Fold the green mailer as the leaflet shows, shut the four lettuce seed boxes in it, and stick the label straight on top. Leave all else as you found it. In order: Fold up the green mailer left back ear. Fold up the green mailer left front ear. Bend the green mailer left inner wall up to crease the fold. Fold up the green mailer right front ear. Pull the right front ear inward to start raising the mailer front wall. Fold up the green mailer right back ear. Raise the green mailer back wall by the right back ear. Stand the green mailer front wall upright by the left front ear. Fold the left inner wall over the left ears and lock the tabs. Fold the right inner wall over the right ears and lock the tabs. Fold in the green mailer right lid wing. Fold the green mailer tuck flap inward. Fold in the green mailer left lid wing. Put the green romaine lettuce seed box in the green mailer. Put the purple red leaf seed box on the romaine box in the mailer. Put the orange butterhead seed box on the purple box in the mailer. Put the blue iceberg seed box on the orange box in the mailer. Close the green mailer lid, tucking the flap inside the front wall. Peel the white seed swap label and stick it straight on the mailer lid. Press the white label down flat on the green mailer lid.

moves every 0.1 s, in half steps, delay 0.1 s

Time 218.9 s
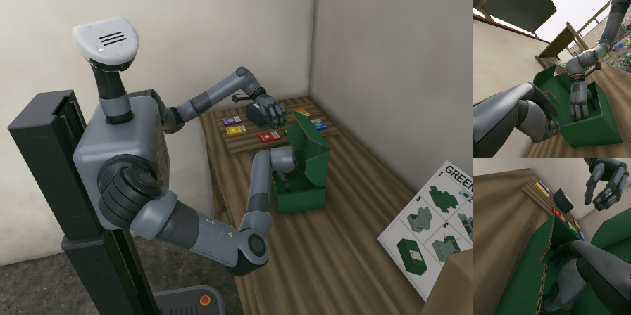C535 R535696481519598503509495599076t517501624i528594625m506594625r483595621e496655372 L525657526528589463445546569011t517467623i525440625m506440625r486440621e419649540

Rt501494499 L497500506509492505500
hold
hold
Li500499500
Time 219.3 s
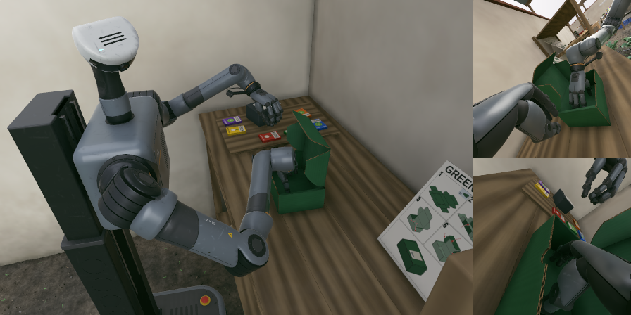C535 R535696481519598503509495599077t517500624i528594625m506594625r483595621e496655372 L524657529526592472438538568011t517467623i525440625m506440625r486440621e417648541

Rt501494499 Lt500505501i501493502m500503498r500501499
Lt500519503i502479504m500513486r501510492
Rt501493499 Lt500533501i503467501m500517468r501520474
Lt500537498i503465497m500510460r501519458
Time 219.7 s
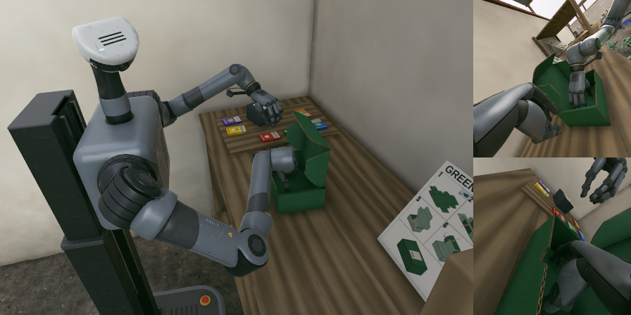C535 R535696481519598504509495599077t517500623i528594625m506594625r483595621e496655372 L524657528526592472438538568025t517479626i526425628m506450615r487447616e417648541

R505518493 L502500500t500528496i502476496m500502468r500507460
Lm500499483r499499475
L502502500r500499489
Lr500500496
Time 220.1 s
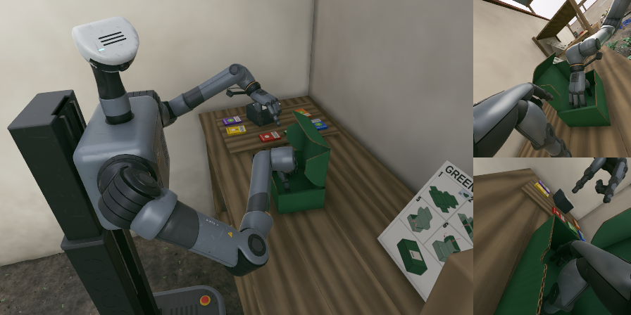C535 R535696481519598504509495599077t517500623i528594625m506594625r483595621e496655372 L524657528526592472438538568069t517511622i529396624m506456576r487460570e417648541

R505514493 L509502507502500502500t501498501i500503501r500500498
R506488501502498502500 L536506543514502501500t500493502i499508501
R507454507502496502500 L568512582526504500500t500488501i499511500
R506412501t500501500 L584514601532506499500t500495501i500504500
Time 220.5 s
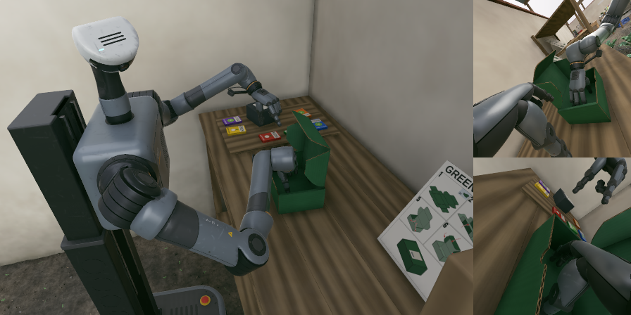C535 R536693481519598503508495600082t518495623i528594625m506594625r483595621e497654373 L529658535525594478439533572062t517508623i528403626m506456575r487460567e425644543

R500390482502500500500t499504501 L582514605534504499500t500489502i499508501m500500498r500500498
R488392455502508504500t499505501 L578512603536504497500t500501500i500497499m500501500r500500499
R474408432503518508500 L575514599536504497500t500498499i500499499m500500501r500500501
R462436411503528510500 L570532588532504497500t500503498m500500501r500500501
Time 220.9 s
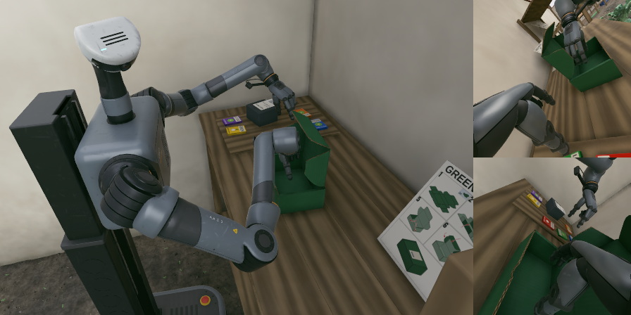C535 R534672476517598505512493599079t517498624i528594625m506594625r483595621e500649366 L546661558525597500442515580052t517500625i528408626m506457574r487460566e447634543

R457456400501534514500 L559552575528504497500t500499499i500501499
R470470388503534514500 L534568543t500493501i499508501m500500499r500500499
R491474380507532509500 L511568515508500497500t501478501i499521500m500500497r500500497
R511480376511530505500 L500546502t500496500i500503500m500500499r500500499
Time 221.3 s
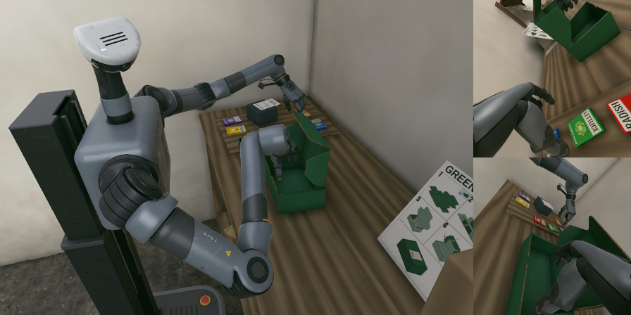C535 R527662454510599505535492593078t517499624i528594625m506594625r483595621e493654348 L556673571526596513445504583046t517496624i527412626m506456574r487460566e459632539

R525482377512528503500 L498518500t500507499i501492499m500500501r500500501
R533484376512528503500
R532486385510524503500
R517494428506514501500
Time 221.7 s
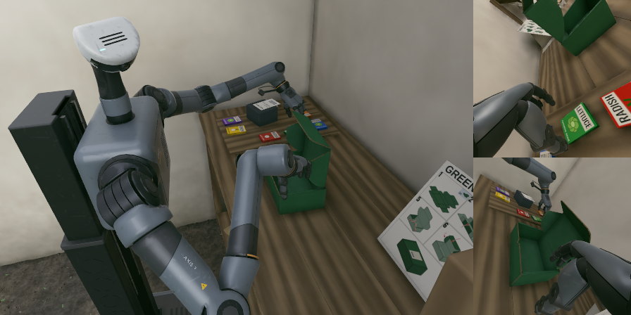C535 R533658429510599513553484583078t517499624i528594625m506594625r483595621e479655329 L556677571527595514444503583049t517498624i528409625m506456575r487460566e459633539

R506498475 L500500500
R502500498
hold
hold
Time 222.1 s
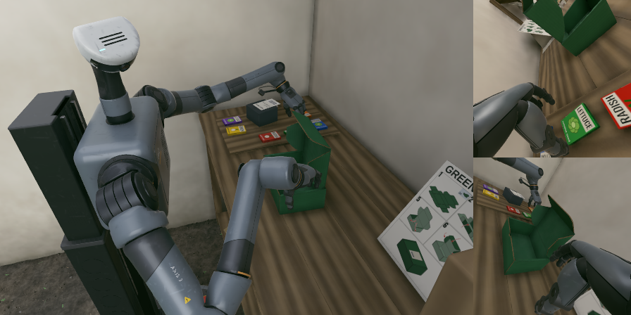C535 R534657423510598514557483581078t517499624i528594625m506594625r483595621e476654327 L556677571527595514444503583051t517499624i528409625m506456575r487460566e459633539

hold
L498498498
R498500496500502500500 L500498496
hold
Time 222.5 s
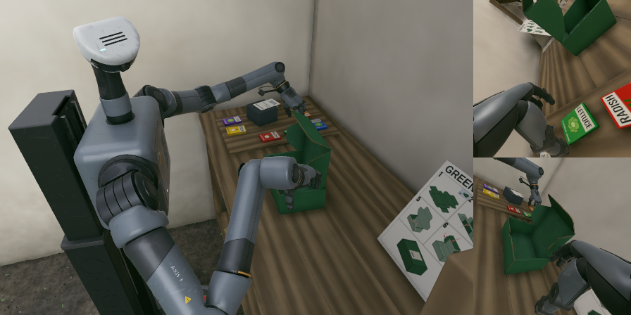C535 R534657423510599514557483581078t517499624i528594625m506594625r483595621e476654326 L556677571527595514444503583051t517499624i528409625m506456575r487460566e458633539

L500498498
R500500500
hold
L500514500
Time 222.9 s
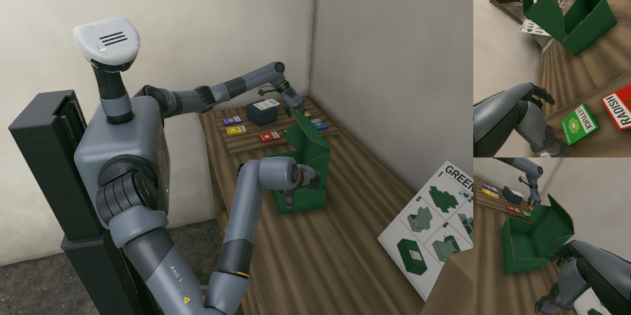C535 R534657422510599514557483580078t517499624i528594625m506594625r483595621e476654326 L556676570527595514444503583051t517499624i528409625m506456575r487460566e458633539

L500548502
L500570502
L500562502
L500544502
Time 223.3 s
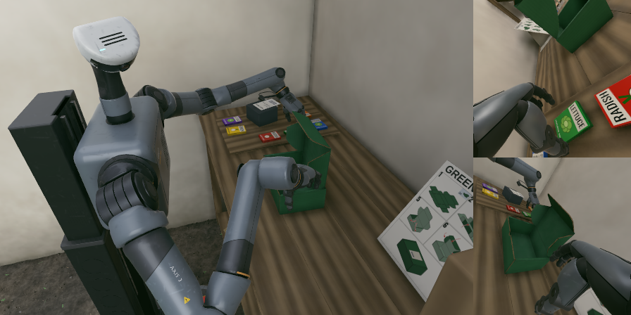C535 R534657422510599514557483580078t517499624i528594625m506594625r483595621e476654326 L556685571527595514444503583051t517499624i528409625m506456575r487460566e460635537

L500530498
L500520498
L500508500500498500500
hold
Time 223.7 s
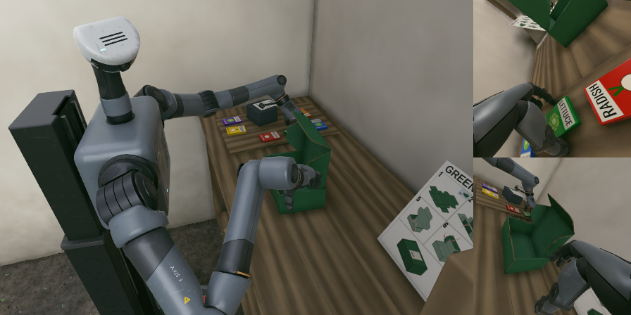C535 R534657422510599514557483580078t517499624i528594625m506594625r483595621e476654326 L556692571527595514444504583051t517499624i528408625m506456575r487460566e462636535

hold
L500500500t500497500i500504500
L500498500t500496500i500505500
Lt500496500
